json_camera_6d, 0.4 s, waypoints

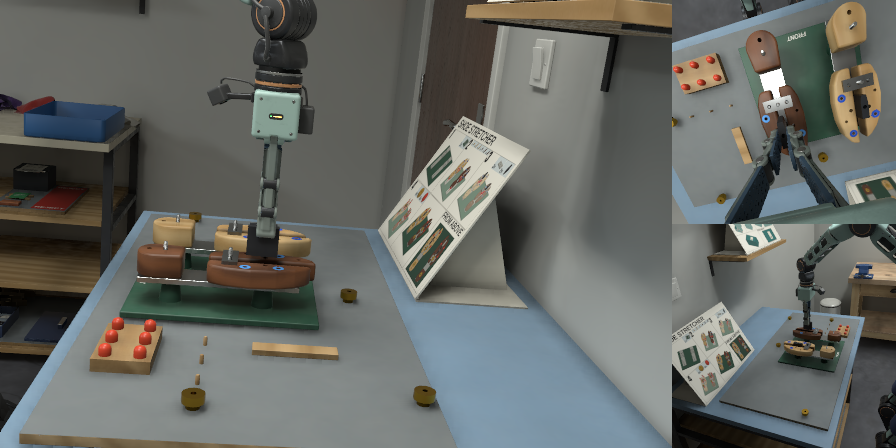R -97 -4 1094, -11 96 25, -8 -26 96, 11. Base. Camera 1229, 10 -96 -25
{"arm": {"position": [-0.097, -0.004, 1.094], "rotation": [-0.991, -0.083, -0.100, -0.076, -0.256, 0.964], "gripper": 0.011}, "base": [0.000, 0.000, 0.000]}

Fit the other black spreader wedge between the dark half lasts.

{"arm": {"position": [-0.097, -0.001, 1.095], "rotation": [-0.991, -0.083, -0.101, -0.077, -0.255, 0.964], "gripper": 0.000}, "base": [0.000, 0.000, 0.000]}
